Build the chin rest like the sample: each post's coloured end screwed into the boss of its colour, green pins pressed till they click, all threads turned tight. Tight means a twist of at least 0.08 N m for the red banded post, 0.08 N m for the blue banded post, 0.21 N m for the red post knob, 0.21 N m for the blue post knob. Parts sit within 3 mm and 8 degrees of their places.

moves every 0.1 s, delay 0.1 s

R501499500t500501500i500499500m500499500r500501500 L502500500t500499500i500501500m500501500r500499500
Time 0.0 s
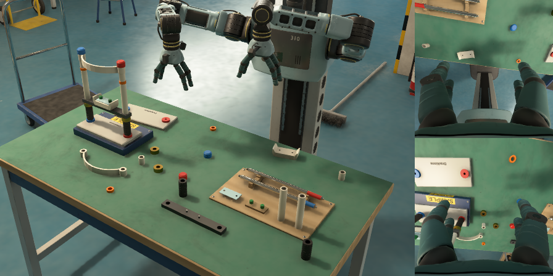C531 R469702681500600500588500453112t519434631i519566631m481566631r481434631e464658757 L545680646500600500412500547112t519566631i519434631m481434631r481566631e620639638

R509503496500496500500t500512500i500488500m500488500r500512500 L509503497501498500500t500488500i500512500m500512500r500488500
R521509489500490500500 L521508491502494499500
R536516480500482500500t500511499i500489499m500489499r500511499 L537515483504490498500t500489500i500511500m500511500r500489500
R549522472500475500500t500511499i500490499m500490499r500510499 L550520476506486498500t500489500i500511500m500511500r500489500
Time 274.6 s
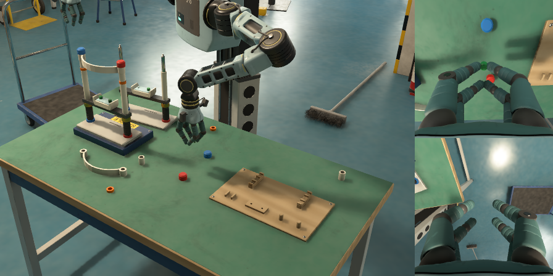C531 R355683797500600500430500571029t518477631i519523631m481523631r481478631e421637834 L484732631500600499575499434008t519512630i519488631m481494628r481506629e552644616

L443487566501538501500
L443487566501538500500e402512491
L443487566501538500500e399507502
L443486566500538501500e401504513
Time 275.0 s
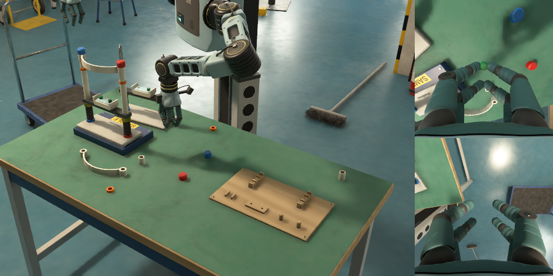C531 R355683797500600500430500571029t518477631i519523631m481523631r481478631e421637834 L466727653500600499540499409008t519512630i519488631m481494629r481506629e523649609

L443486566500538501500e405503525
L444486567501538501500e411501535
L446486568501538500500
L449485570501538500500
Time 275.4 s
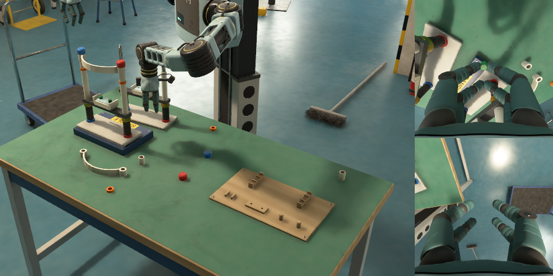C531 R355683797500600500430500571029t518477631i519523631m481523631r481478631e422637834 L447723674500600499498499400008t519512630i519488631m481494629r481506629e491650615

L454483573501539501500
L462482576501539501500
L475481578501539501500
L487482576501536501500
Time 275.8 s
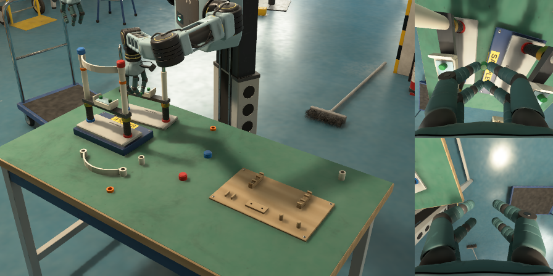C531 R355683798500600500430500571029t518477631i519523631m481523631r481478631e422637834 L431718698501600499456499410008t519512630i519488631m481494629r481506629e468650633

L496494561501528501500
L500507542501519501500
L501511521501510501500
L501508508
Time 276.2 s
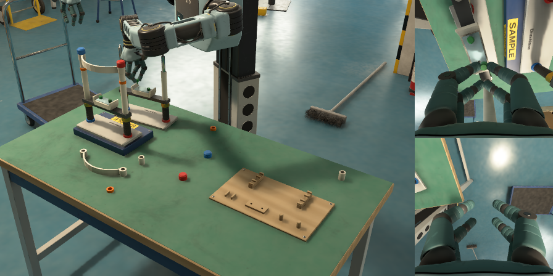C531 R355683798500600500430500571029t518477631i519523631m481523631r481478631e422637834 L428715720500600499428500431008t519512630i519488631m481494629r481506629e458650650

hold
L501501500
hold
hold
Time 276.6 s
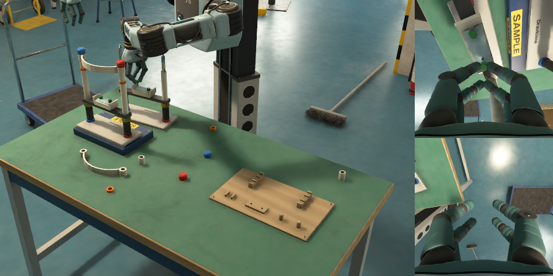C531 R355683797500600500430500571029t518477631i519523631m481523631r481478631e422637834 L428717722500600500425500434008t519512630i519488631m481494629r481506629e457651652

L502502499501500500500
L503505498503500500500
L504507498
L503506499
